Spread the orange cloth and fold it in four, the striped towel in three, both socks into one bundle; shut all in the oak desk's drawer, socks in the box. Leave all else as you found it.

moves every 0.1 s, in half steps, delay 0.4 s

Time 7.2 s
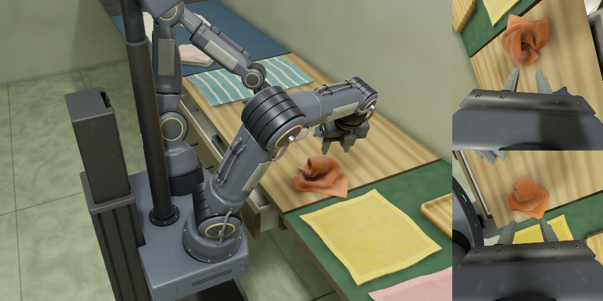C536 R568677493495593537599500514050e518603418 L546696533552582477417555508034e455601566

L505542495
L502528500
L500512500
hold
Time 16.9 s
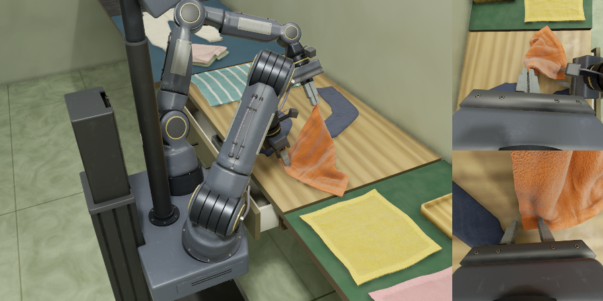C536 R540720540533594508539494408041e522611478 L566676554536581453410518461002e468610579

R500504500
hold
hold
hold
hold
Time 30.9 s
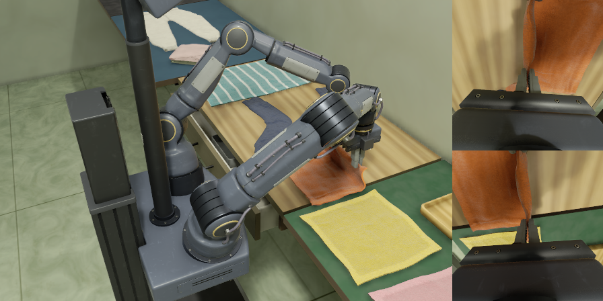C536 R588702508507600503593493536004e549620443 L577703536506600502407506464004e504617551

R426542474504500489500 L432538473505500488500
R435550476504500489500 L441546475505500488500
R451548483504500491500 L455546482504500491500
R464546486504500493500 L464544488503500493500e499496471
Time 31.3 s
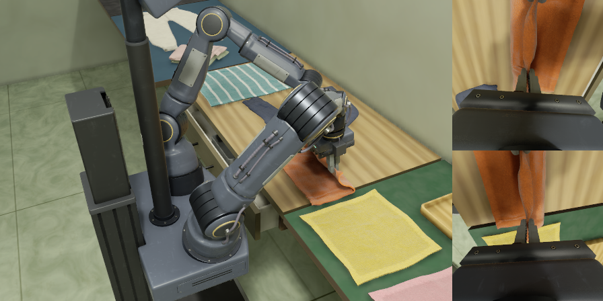C536 R569702501515599506592484536004e536609434 L559703529515599505408516464004e488606550

R475534491503500495500 L478532493501500496500
R484524493501500496532 L486522495501500496532
R491510498 L491510498
L496502499
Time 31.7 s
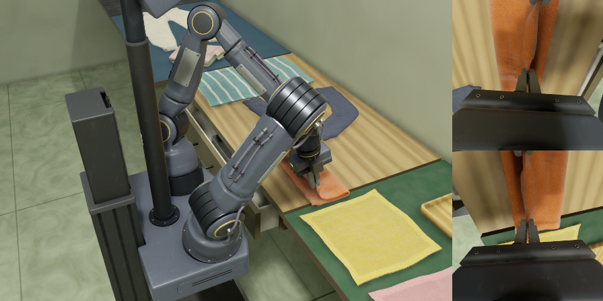C536 R557712497522597509591476535004e530606432 L548713525522597509409523465004e483603545

hold
hold
hold
hold
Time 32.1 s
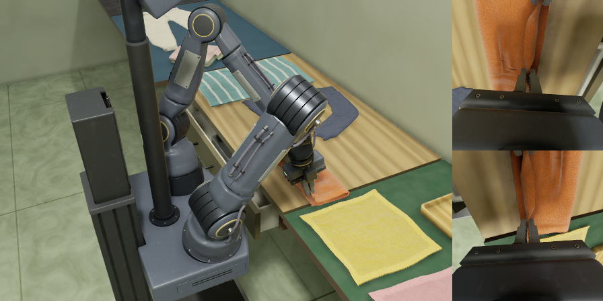C536 R555717496524597509590474535008e530606435 L545717524524597509410525465013e484602542

hold
hold
hold
R500498500
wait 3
R491492498 L491492498
R484484493 L482482494
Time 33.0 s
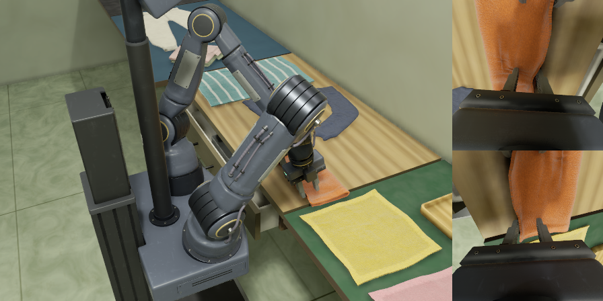C536 R555717496524597509590474535036e530606434 L545717524524597509410526465036e484602542

R475464489 L473464490
R472446484500502502514 L471448490500498500510
R481432474505504505500 L477442497498488500500
R496432458511510510500 L487450505495476503500
R516442439516516515500 L498468517491462504500
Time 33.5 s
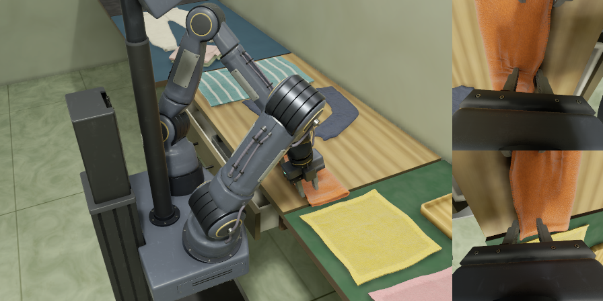C536 R553715495524597509590474535036e529605433 L544715523524597509410526465036e482602542

R531456423519522520500 L507490529487450507500
R539462413524524523500 L512502534485442508500
R538464411524524525500 L515506536485438508500
R536466416524522523500 L512508534485440508500
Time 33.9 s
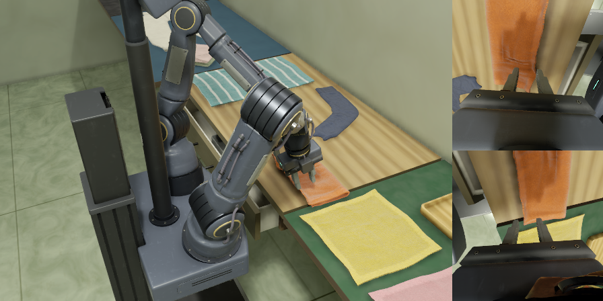C536 R550702489521597512592476531037e515601422 L540704523523597509413524456037e472599545

R533470424521522520500 L513508536485440506500
R524478445516516515500 L513506536485440506500
R512486464509510510500 L513506536485440508500
R504494483 L513508536485440508500
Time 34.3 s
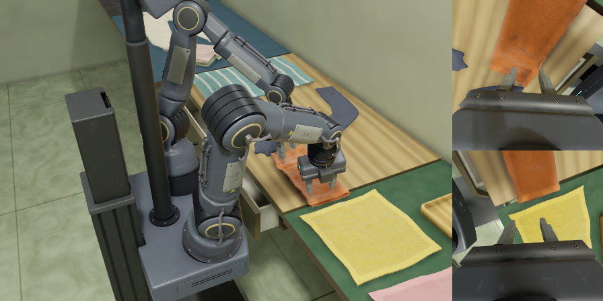C536 R558694472508596526599488511050e499600414 L542704529514599507437514424046e474599547

L512506534485440506500
R498500500500500500500 L512506534487442505500
L511506530489448507500
L507504523491460504500
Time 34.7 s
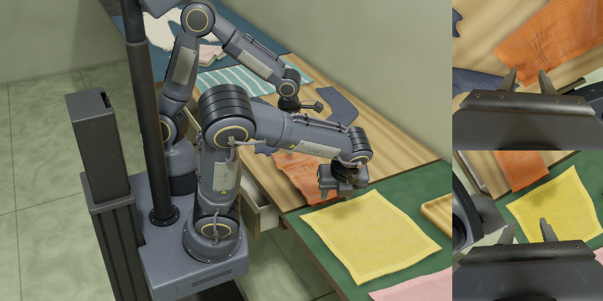C536 R563689459501593537600500498050e497599414 L545705537507600500477502403046e478601548

R498498500 L504502516492474502500
L500500508496488501500
hold
hold
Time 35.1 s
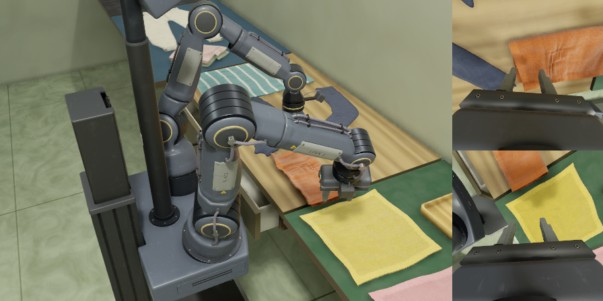C536 R564689458500593537600500498050e497599414 L548707544503600493519492402046e482603550

L497510503502498500500
L493522504500494500500
L487538507500492500500
L486546510500490500500
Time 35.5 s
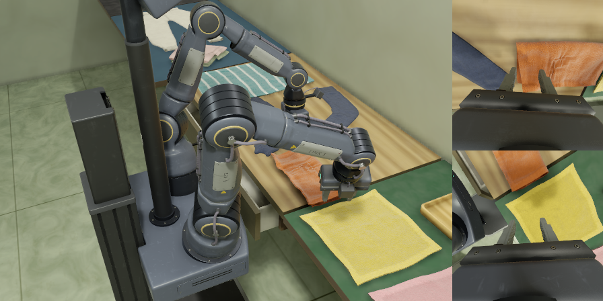C536 R564689458500593537600500498050e497599414 L549707546503599489531489406046e483604551

L489544507500492500500
L493538504
L496526501500498498500
L498514500
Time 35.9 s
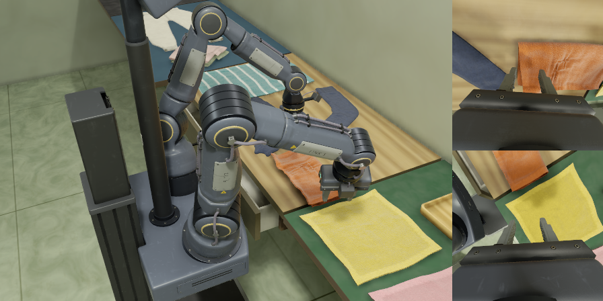C536 R564689458500593537600500498050e497599414 L548712547503599490534489407046e485605551

L498504500
hold
L498504500500500500460
L498504500500500500460
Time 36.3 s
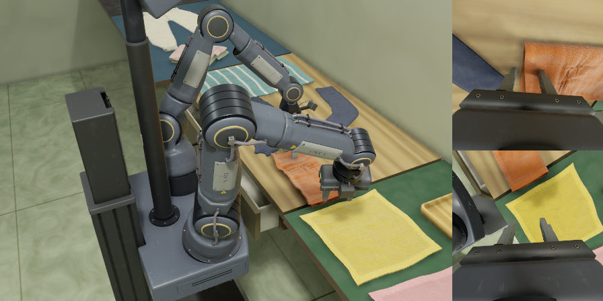C536 R564689458500593537600500498050e497599414 L547720548504599490538489408046e489607552

L498504500500500500460
hold
L498504499500500500460
hold
L495504503
